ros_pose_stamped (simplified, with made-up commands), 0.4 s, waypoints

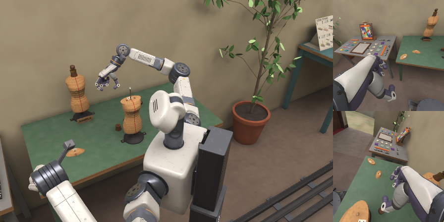R 542 -289 1102, -20 24 -95, 76 64 0, 34, tips 15 13 111, 15 81 111, 6 43 74, -10 40 66, -21 39 59. L 321 333 1162, 0 -42 -91, -100 0 0, 34, tips 15 -13 111, 15 -81 112, 6 -44 74, -10 -41 66, -21 -39 59. Base. Camera -237 744 1889, 32 -74 -59, -92 -40 1
right_pose: {position: {x: 0.5421, y: -0.2894, z: 1.1019}, orientation: {x: -0.417, y: -0.896, z: -0.065, w: 0.142}}
right_gripper: {position: 0.0343}
right_thumb: {thumb_x: 0.0149, thumb_y: 0.0127, thumb_z: 0.1109}
right_index: {index_x: 0.0150, index_y: 0.0807, index_z: 0.1115}
right_middle: {middle_x: 0.0063, middle_y: 0.0432, middle_z: 0.0744}
right_ring: {ring_x: -0.0097, ring_y: 0.0399, ring_z: 0.0657}
right_little: {little_x: -0.0214, little_y: 0.0390, little_z: 0.0593}
left_pose: {position: {x: 0.3213, y: 0.3326, z: 1.1619}, orientation: {x: 0.691, y: -0.690, z: 0.154, w: 0.152}}
left_gripper: {position: 0.0344}
left_thumb: {thumb_x: 0.0154, thumb_y: -0.0128, thumb_z: 0.1110}
left_index: {index_x: 0.0150, index_y: -0.0807, index_z: 0.1117}
left_middle: {middle_x: 0.0061, middle_y: -0.0436, middle_z: 0.0742}
left_ring: {ring_x: -0.0098, ring_y: -0.0406, ring_z: 0.0661}
left_little: {little_x: -0.0214, little_y: -0.0393, little_z: 0.0595}
base: {forward: 0.0000, left: 0.0000, turn_left: 0.000}

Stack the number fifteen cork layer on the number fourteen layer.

right_pose: {position: {x: 0.5407, y: -0.2903, z: 1.1018}, orientation: {x: -0.417, y: -0.895, z: -0.066, w: 0.142}}
right_gripper: {position: 0.0340}
right_thumb: {thumb_x: 0.0154, thumb_y: 0.0131, thumb_z: 0.1109}
right_index: {index_x: 0.0151, index_y: 0.0809, index_z: 0.1115}
right_middle: {middle_x: 0.0063, middle_y: 0.0432, middle_z: 0.0737}
right_little: {little_x: -0.0212, little_y: 0.0390, little_z: 0.0594}
left_pose: {position: {x: 0.3203, y: 0.3316, z: 1.1623}, orientation: {x: 0.691, y: -0.690, z: 0.154, w: 0.152}}
left_gripper: {position: 0.0345}
left_thumb: {thumb_x: 0.0149, thumb_y: -0.0133, thumb_z: 0.1111}
left_index: {index_x: 0.0148, index_y: -0.0808, index_z: 0.1117}
left_middle: {middle_x: 0.0061, middle_y: -0.0436, middle_z: 0.0737}
left_ring: {ring_x: -0.0098, ring_y: -0.0407, ring_z: 0.0662}
left_little: {little_x: -0.0213, little_y: -0.0391, little_z: 0.0597}
base: {forward: 0.0433, left: 0.0593, turn_left: 0.056}
